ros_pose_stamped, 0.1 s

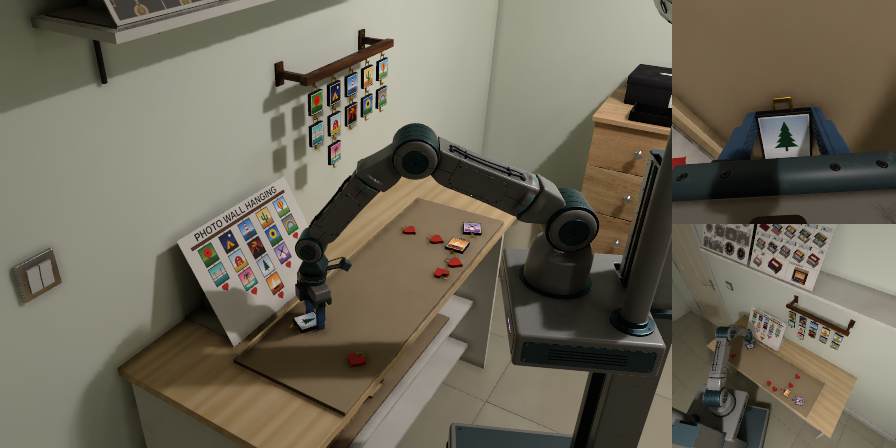R 637 19 25, -1 0 -100, -56 83 0, 57. Base. Camera 388 1290 1061, 13 -85 -50, -99 -14 -1
pose: {position: {x: 0.6372, y: 0.0190, z: 0.0252}, orientation: {x: 0.295, y: -0.955, z: 0.000, w: 0.003}}
gripper: {position: 0.0568}
base: {forward: 0.0000, left: 0.0000, turn_left: 0.000}

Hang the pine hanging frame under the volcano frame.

pose: {position: {x: 0.6358, y: 0.0114, z: 0.0514}, orientation: {x: 0.299, y: -0.954, z: 0.000, w: 0.001}}
gripper: {position: 0.0468}
base: {forward: -0.0001, left: 0.0000, turn_left: 0.000}
